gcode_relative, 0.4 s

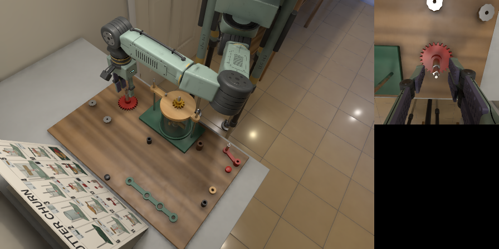R 520 -305 96, 0 0 -100, -26 -97 0, 39. Base. Camera 1025 50 807, -54 -11 -84, -36 93 11

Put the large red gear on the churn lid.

G91 G1 X0.0 Y0.3 Z-30.0
